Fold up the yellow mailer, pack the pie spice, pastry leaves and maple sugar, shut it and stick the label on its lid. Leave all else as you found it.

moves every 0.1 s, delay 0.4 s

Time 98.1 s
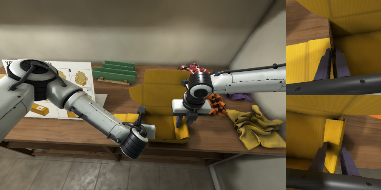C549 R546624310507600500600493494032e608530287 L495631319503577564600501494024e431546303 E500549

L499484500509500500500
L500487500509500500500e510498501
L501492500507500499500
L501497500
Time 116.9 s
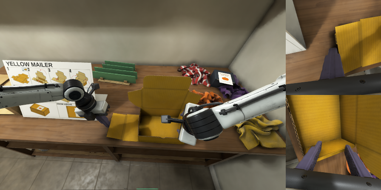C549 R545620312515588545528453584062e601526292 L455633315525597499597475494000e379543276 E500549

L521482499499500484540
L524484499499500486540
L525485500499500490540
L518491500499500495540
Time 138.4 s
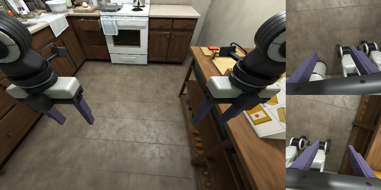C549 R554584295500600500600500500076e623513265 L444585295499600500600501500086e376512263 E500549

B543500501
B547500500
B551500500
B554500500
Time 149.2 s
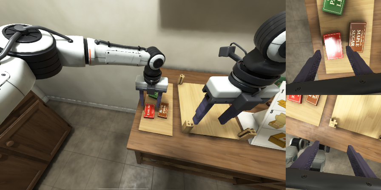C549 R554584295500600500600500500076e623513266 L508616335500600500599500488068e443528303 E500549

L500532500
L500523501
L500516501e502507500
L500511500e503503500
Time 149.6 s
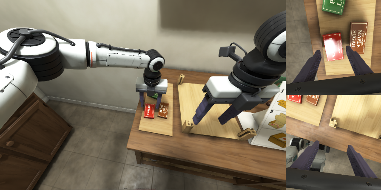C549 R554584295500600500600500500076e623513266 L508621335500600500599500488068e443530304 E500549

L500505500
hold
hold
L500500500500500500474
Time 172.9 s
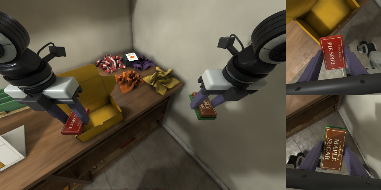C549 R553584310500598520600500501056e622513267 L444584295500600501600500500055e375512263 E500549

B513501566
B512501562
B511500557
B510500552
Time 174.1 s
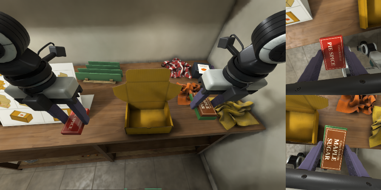C549 R553584310500598521600500501056e622513268 L444584295500600501600500500055e375512263 E500549

R501500500
hold
hold
hold
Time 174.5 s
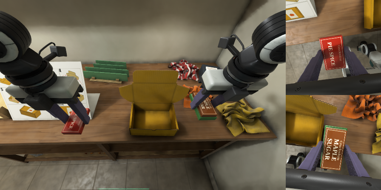C549 R553584310500598521600500501056e622513266 L444584295500600500600500500055e376511264 E500549

L516507508
L534514516
L546519522500501500500
L552521525e548496545
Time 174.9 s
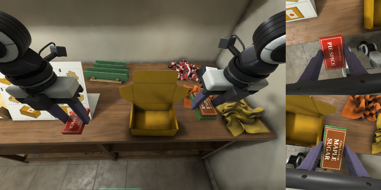C549 R553584310500598521600500501056e622514266 L444584295500600500600500500055e376511264 E500549

L554522526e553500542
L555522526500501499500e553506537
L556522526e555511532
L557522525e555514527
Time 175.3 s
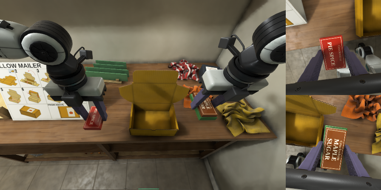C549 R553584310500598521600500501056e622514266 L462592304499600500600501500055e392509282 E500549

L558522520e557517522
L557523515e555518516
L544536511e545523511
L528549508
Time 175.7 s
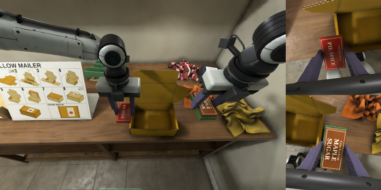C549 R553584310500598521600500501056e622513266 L483601313499600499600501499055e411511294 E500549

L513551505
L504545503
L500532501
L499519500501500499517
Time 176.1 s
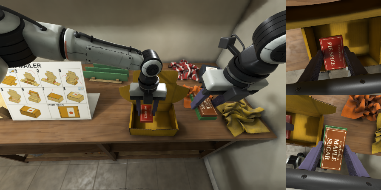C549 R553584310500598521600500501056e622513266 L504615319499600499600501499055e435520302 E500549

L499508500
L499502500500500500500
hold
hold
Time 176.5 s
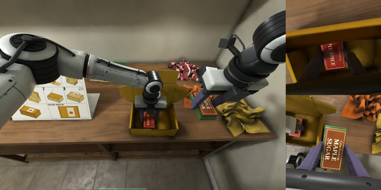C549 R553584310500598521600500501056e622514266 L507632320500600500600500499055e440533304 E500549

hold
L500482499e498485499
L500463498
L496450497
L489447495499500500460
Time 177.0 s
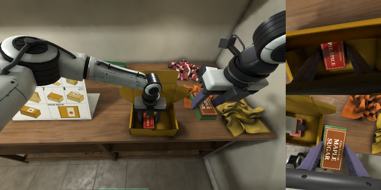C549 R553584310500598521600500501056e622514266 L506633321500600500600500499072e440533304 E500549

L477451492499500498460e466471492
R497501500 L465458489500500495460e450473487
R485509503 L456465489500500494500e440481482
R471518507500501500500 L453472492499503494460e439490478
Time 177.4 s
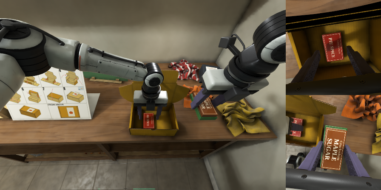C549 R553584310500598521600500501056e622514266 L506619320500600500600500499072e437524303 E500549

R461525510 L459481499501518495460e450499479
R455528511500501500500 L467488505504533497468e463506483
R452529511 L473493509505541498500e472509487
R450528511501501501500 L476495512506543498500
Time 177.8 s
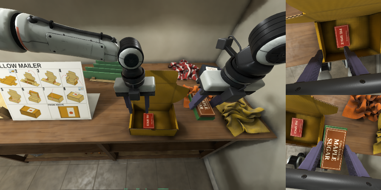C549 R551586311500598521600500501056e620513269 L492600316507600501600493499047e417513298 E500549

R448524510 L477497514507543498500
R448522509 L477497515507544498500
R457531508e456517521 L480497514507544498500e485509491
R470541507e466523515 L483498514507543498500e490507494
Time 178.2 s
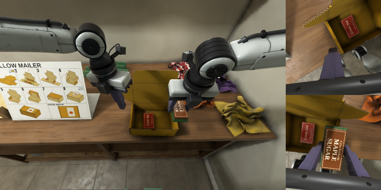C549 R532597315501598520600499499056e603513287 L477593317514599502590488457000e398515289 E500549

R485544505e480525510 L485498518507539499500e494508497
R496540503500500501500e491524506 L488498524506532499500e501507502
R501529501e497517503 L499499530503519499500e513503511
R501517500500500501518 L510500533
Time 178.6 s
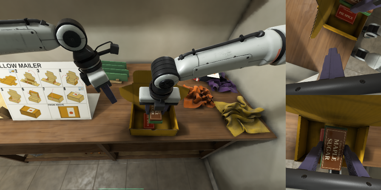C549 R511610319501598521600499498056e581519299 L467592323519598501544493411000e390520284 E500549

R501507500500500500500 L510500522
R500502500
hold
hold
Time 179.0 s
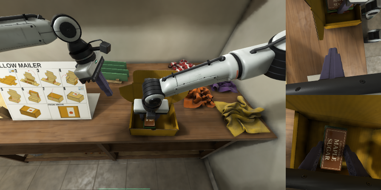C549 R507626320500598521600500499056e575528303 L463591333521598499499499400000e391523286 E500549

hold
hold
hold
R500482499499500500500
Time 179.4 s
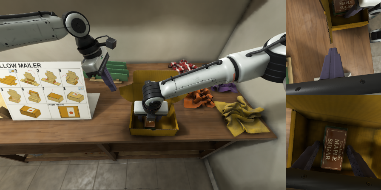C549 R507628321500598521600500499074e574530303 L465591339521598499499500400000e395523289 E500549

R502463499498500500460
R511452497497500500460
R521451493495500501460e530471486
R535459490493500503500
R547469487491500505460
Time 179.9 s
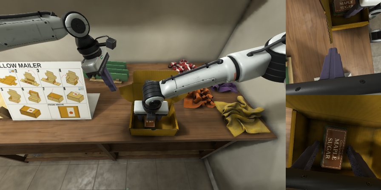C549 R507625320500598520600500499074e575528302 L465591339521598500499500400000e395523289 E500549

R553475487490500506464
R553477490491497505500
R546483496496484503500
R538489503501470502500e529506473
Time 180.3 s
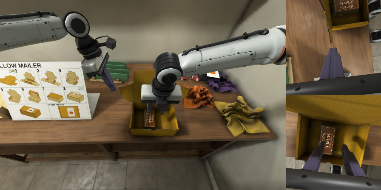C549 R516605318498599514600502499036e589517296 L465591339521598500499500400000e395523289 E500549

R532493509504461501500e522506478
R529495513506457501500e517508482
R527496513506455501500e514509485
R525497514507455502500e511508487
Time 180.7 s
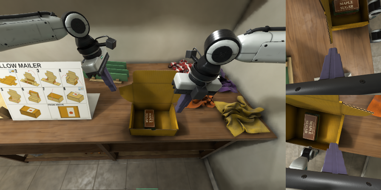C549 R537595314489599503599511508000e612519281 L465591339521598500499500400000e395523289 E500549

R521498514507455502500e508508491
R518498514508456502500e505506494
R516498517507460501500
R514498523506466501500
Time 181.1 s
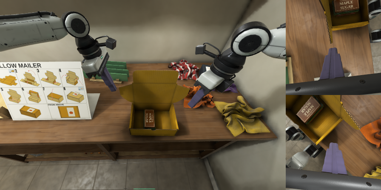C549 R550593319484599502575510566000e621523272 L465591339521598500499500400000e395523289 E500549

R502499531504480501500
R491500534
R491500522501499499500
R496500507
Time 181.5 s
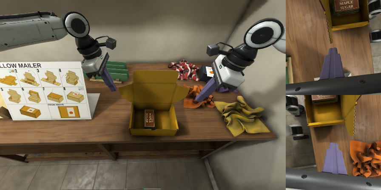C549 R559592325480598501519503598000e623525269 L465591339521598500499500400000e395523289 E500549

R500500501
hold
R499500500 L501500501
R495500501 L505500502
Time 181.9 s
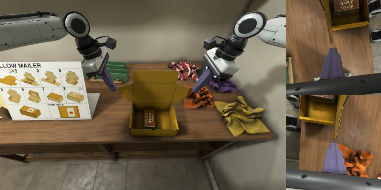C549 R558591337479598500501500600000e618526277 L465591339521598500499500400000e395523289 E500549

R491500502 L509500502
R491501502 L509500501
R493500500 L507500499
R496499494e501496498 L504500494
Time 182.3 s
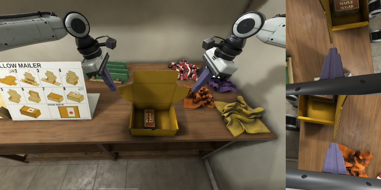C549 R558591337479598500501500600000e617526277 L465591339521598500499500400000e395523289 E500549

R495499488 L504499488
R494499483 L506498483
R493499480 L508499480
R489499480 L511499479
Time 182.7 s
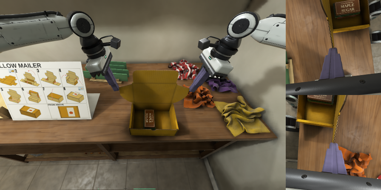C549 R555592338480598501502500600000e616526279 L468591339520598500499500400000e397523291 E500549

R484499480 L515498479
R479499483 L520498482e505494502
R478500486 L522500485500501499500
R480500490 L520500489
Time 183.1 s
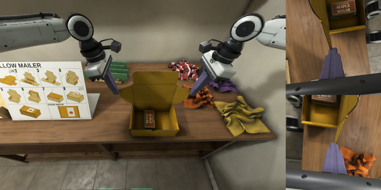C549 R554591331480598501502499600000e618525276 L469591333519598500499500400000e395522289 E500549

R486501495499500502500 L514501494
R505503503499500506500 L495503504500500495500
R523506512500500510540e517511481 L477506513500500490540
R525507522500500511540e514510484 L475507523499500488540
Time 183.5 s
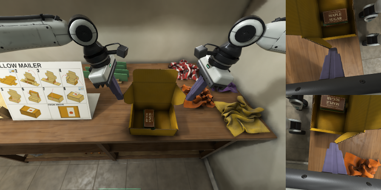C549 R545591323480598501502499600000e618524277 L477591325520598500499500400000e398520290 E500549

R519508529500500510540 L482508530499500489540
R515509534501500510540 L486509534500500490540
R514508532501500510538 L487508532500500491540
R509504519 L492505519500500494528
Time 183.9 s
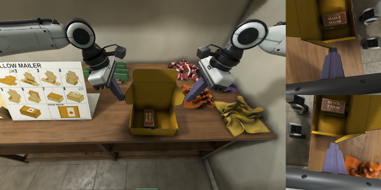C549 R548592325472596500502500600000e621527273 L475592326527596500499501400000e392524287 E500549

hold
L500500500501499500500
hold
hold
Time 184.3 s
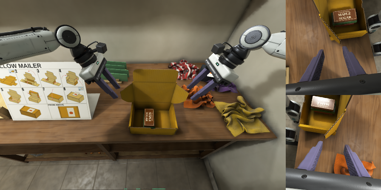C549 R556596339456590500501500600067e621532273 L467596341543590499498499400068e388532285 E500549

hold
hold
R500500500500500501500
hold
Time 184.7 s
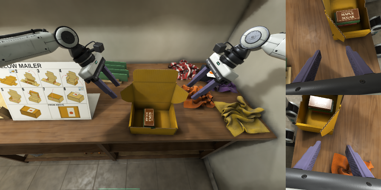C549 R556596340457590501501500600067e621532273 L467596341544590500499500400068e388532285 E500549

hold
hold
R496499507500501495500 L504499509500501505500
R492499512500502491500 L510499517500502508500
R486500508 L516500511
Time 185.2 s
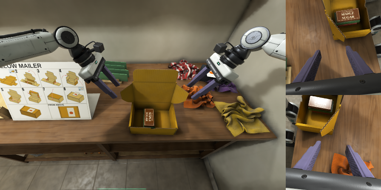C549 R556596340456590501501500600067e622533273 L467596341544590500499500400068e388532285 E500549

R482501498500500501500 L518500500500501499500e509498506
R479500490500500505500 L519499489500500495500e499499499
R479500486500500507500e505501494 L520500484500500494497
R477500485e503499496 L523501484500500496500
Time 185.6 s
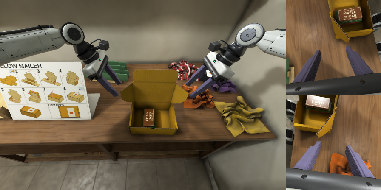C549 R554596343462592502503500600067e618531277 L469596345538592499497500400068e394531289 E500549

R474499487500500502490 L525500486500500498490
R474500492 L524500490
R477499498500500500460 L522500495500500499460
R482500502500500500460 L519500501500500499460
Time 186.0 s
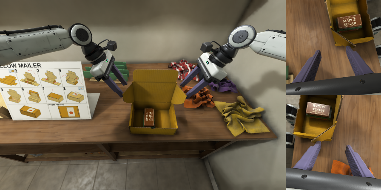C549 R546596339457591501503500600067e618531277 L477596342542591498497500400068e395530290 E500549

R486500505500501501460 L514500505500500500460
R492501507500501501475 L509500507500500500465
R497500507500500500472 L504500506500500500490
R499500504 L501500504501499500472
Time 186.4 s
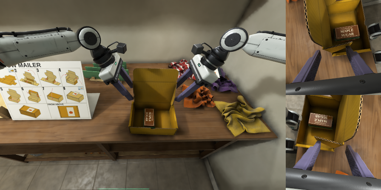C549 R536595336457590501503500600059e616530280 L487595337544590498496500400068e399530293 E500549

hold
hold
R500500501
hold
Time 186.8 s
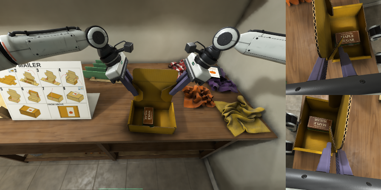C549 R532595338456590502504500600005e613530283 L491595340543590498496500400021e403530295 E500549

hold
hold
R500500500500501500519 L501500500500499499518
hold
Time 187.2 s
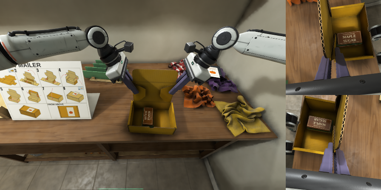C549 R532595338456590501502500600005e613530283 L491595340543590499497500400007e403530295 E500549

hold
hold
hold
R500500501500501500500
R500500501500501500540 L499500500500500500540
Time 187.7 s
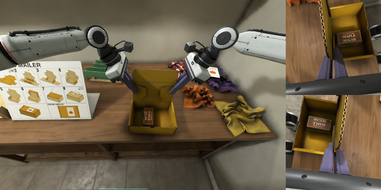C549 R532595339456590501502500600013e613530283 L492595340544590498496500400024e403531295 E500549

R501501500
L499500501
R501500500
R502500499 L498500499
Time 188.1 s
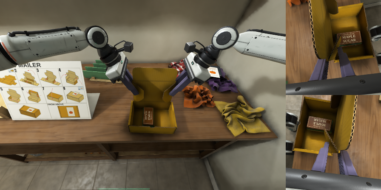C549 R532595339456590502504500600045e613530283 L491595340544590499497500400046e403531295 E500549

R509500492 L491500493
R518500486 L481500487e481496489
R529499489 L470500490e476497485
R536497494 L463501495500500501460e475499483
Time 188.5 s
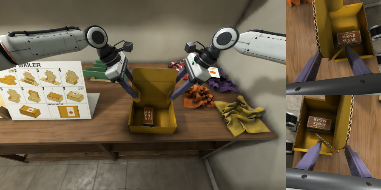C549 R532595339456590502504500600064e613530283 L491595340544590499497500400065e402531295 E500549

R529484498499500496500 L467506487500500508460
R517467500499500491500 L478511473500500514460
R512453501499499487500 L495520464500500511460
R509446503499499485514e482467513 L509528464500500504461
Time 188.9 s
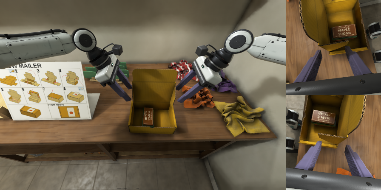C549 R542596334456590502504500600064e619531277 L481596336544590499497501400065e395530290 E500549

R497447511499500485500e470463521 L519531476
R482453518499500485500e456465530 L522527490
R467464523499500486500e443468534 L515517498
R457475525500500488500
